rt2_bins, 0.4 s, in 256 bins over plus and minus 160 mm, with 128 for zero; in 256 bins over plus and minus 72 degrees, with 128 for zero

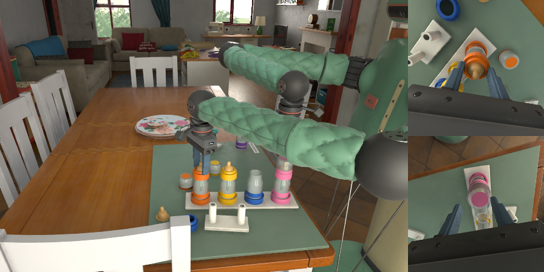R 547 94 976, 0 1 -100, 6 100 1, 55. L 810 63 921, 1 0 -100, 34 -94 0, 44. Base. Camera 958 870 1393, -17 -90 -40, -98 18 1

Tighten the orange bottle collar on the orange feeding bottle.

0 145 66 129 128 128 118 127 128 127 125 128 128 47 173 128 128 128
